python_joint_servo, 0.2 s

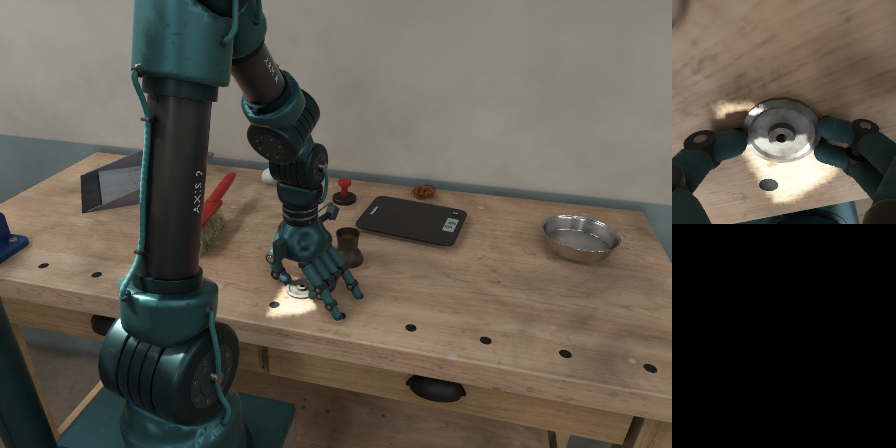R joints 12 10 142 0 28 97, 337 -65 3, 0 0 -100, -31 -95 0, 50, tips 0 -37 130, 35 98 133, 12 32 131, -12 31 130, -35 98 133. Camera -395 -315 562, 85 22 -48, 25 -97 0
arm.servo_j([0.205, 0.177, 2.474, -0.004, 0.490, 1.685])
arm.gripper.move(0.050)
arm.move_thumb(0.000, -0.037, 0.130)
arm.move_index(0.035, 0.098, 0.133)
arm.move_middle(0.012, 0.032, 0.131)
arm.move_ring(-0.012, 0.031, 0.130)
arm.move_little(-0.035, 0.098, 0.133)

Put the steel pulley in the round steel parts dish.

arm.servo_j([0.204, 0.176, 2.474, -0.002, 0.494, 1.685])
arm.gripper.move(0.035)
arm.move_thumb(0.000, -0.032, 0.131)
arm.move_index(0.035, 0.092, 0.138)
arm.move_middle(0.012, 0.027, 0.130)
arm.move_ring(-0.012, 0.028, 0.130)
arm.move_little(-0.035, 0.092, 0.138)
